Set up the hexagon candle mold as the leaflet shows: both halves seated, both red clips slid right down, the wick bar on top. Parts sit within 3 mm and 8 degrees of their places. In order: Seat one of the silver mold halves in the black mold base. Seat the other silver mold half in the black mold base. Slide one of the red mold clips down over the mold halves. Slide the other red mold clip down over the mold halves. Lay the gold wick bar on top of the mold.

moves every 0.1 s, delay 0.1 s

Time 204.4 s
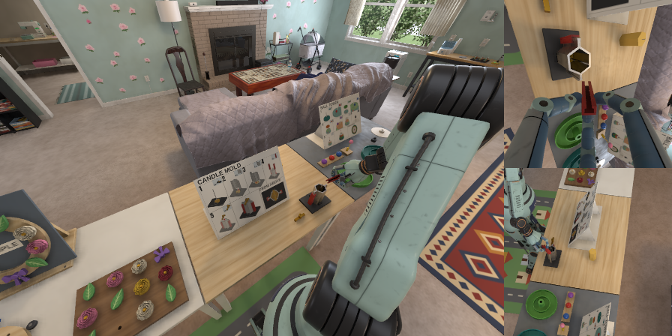C545 R603647387474586544503455589014t500482646i515509646m492505643e580527317

hold
R501500499
hold
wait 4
R499503501500499501500
R498506501499498502500
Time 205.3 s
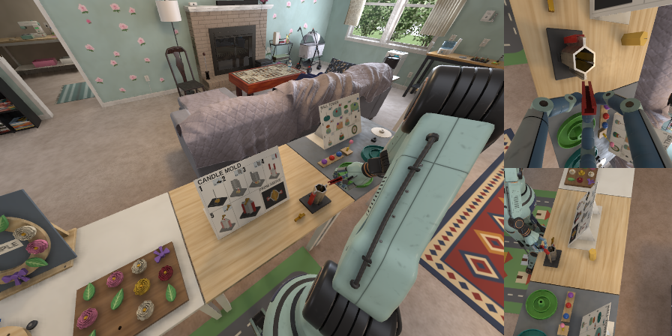C545 R604648385474586544503455589014t500482646i515509646m492505643e581527316

R498508501499498501500
R498509501500498501500
R498506501
R499502502
R498500503499500500500
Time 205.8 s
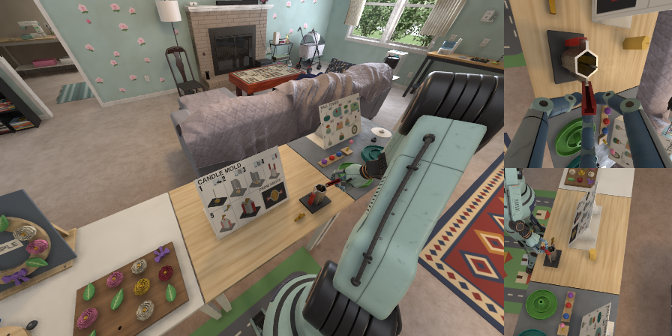C545 R602652386470585543501455589014t500482646i515509646m492505643e583530319

R497500504498500499500
R497499505495500497500
R496498506492500495500
R495498507490500493500
R494498508488500492500
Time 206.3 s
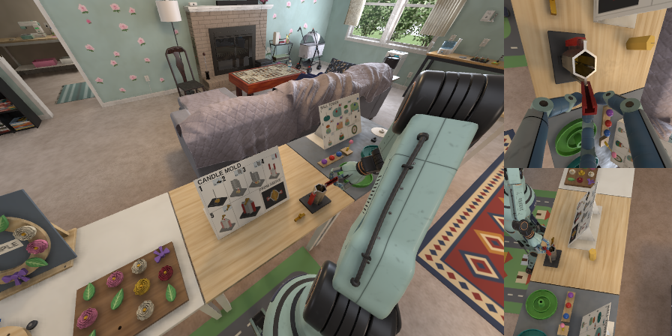C545 R601652388475591534499464593014t500482646i515509646m492505643e578530321

R494499510487500492500
R494500510486500492500
R494501509487500492500
R495502508489500492500
R496503505492500494500
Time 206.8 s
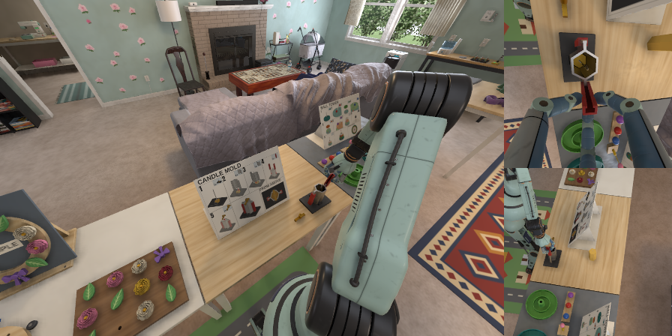C545 R599652391489599513494486599014t500482646i515509646m492505643e573532326

R498503503494500496500
hold
R500501500
hold
hold
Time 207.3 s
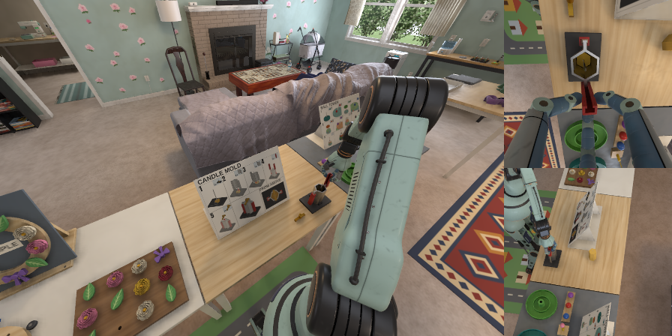C545 R598653393496600504494496600014t500482646i515509646m492505643e571534330

R500508499
R501516498501501501500
R502523498501501502500
R502528498
R502530499
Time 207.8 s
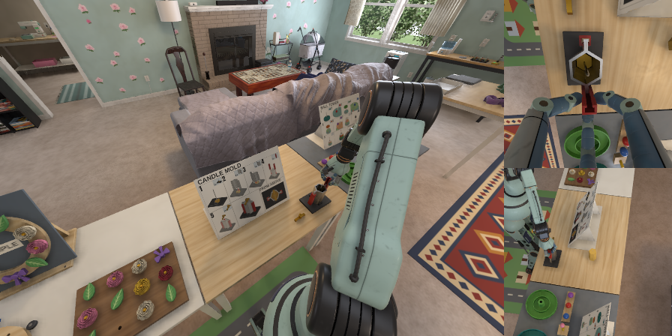C545 R599663392494600505495495600014t500482646i515509646m492505643e573539333

R501528500
R500524500
R500518500
R500513500
R500508500
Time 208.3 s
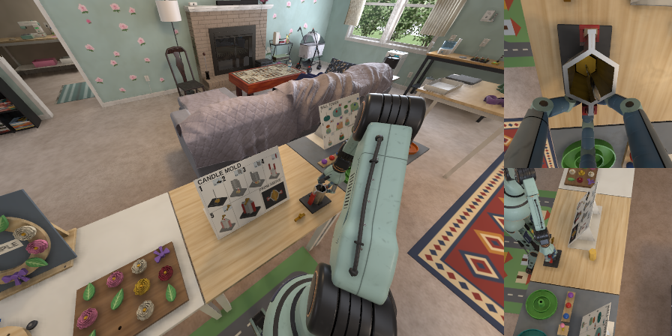C545 R599674392494600505495495600014t500482646i515509646m492505643e575546338

R500504500
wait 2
Rt500503499i498496498
Rt500499500i499500500
Rt500498500i502501500m498501500
Rt500496500i503501500m497502500
Rm497502500
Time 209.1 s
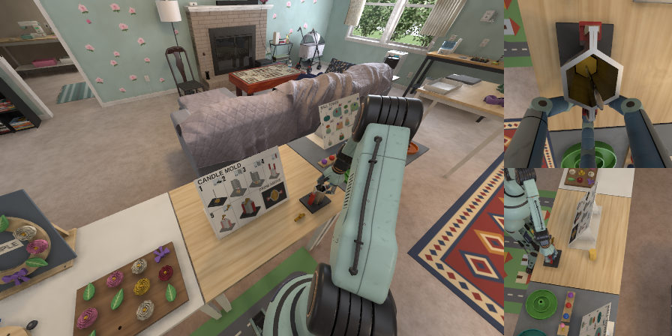C545 R599675392494600505495495600016t500481646i516510646m491505643e576546338

hold
Ri501501500m495503502
Rt500499501i501501500m493504503
Rm493504503
hold
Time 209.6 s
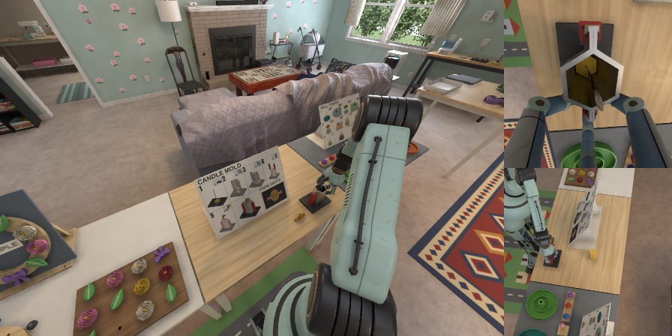C545 R599675392494600505495495600025t500478646i519511646m485509645e576547338

Rm497502501
R500495500
R500487500
R500475498500502501500
R500462495499505502500
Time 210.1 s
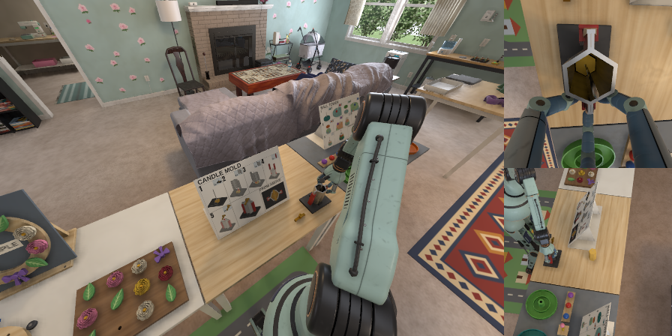C545 R599671392494600505495495600029t500478646i519511646m481511646e575545337

R500457488499509504500t500497500i503501500m498501500
R499461478499514506500
R494472469498519507500t500498500i502501500
R489485462497522508500
R483498458497523510500
